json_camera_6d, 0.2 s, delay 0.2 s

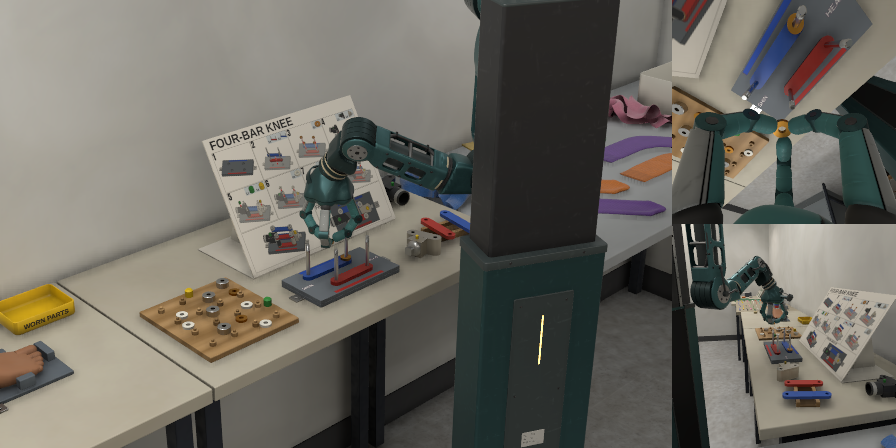R -13 36 2135, 0 91 42, 77 26 -58, 17, tips 0 -17 136, 13 7 137, -16 9 136. Base. Camera 1052, -1 -91 -42
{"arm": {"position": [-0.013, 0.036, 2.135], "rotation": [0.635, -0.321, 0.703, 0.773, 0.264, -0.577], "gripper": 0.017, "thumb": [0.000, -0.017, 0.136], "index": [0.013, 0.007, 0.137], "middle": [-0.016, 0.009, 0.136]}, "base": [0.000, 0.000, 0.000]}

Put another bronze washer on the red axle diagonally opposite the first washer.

{"arm": {"position": [0.002, 0.026, 2.144], "rotation": [0.656, -0.320, 0.684, 0.755, 0.269, -0.598], "gripper": 0.002, "thumb": [0.000, -0.015, 0.135], "index": [0.012, 0.006, 0.135], "middle": [-0.014, 0.007, 0.134]}, "base": [0.000, 0.000, 0.000]}
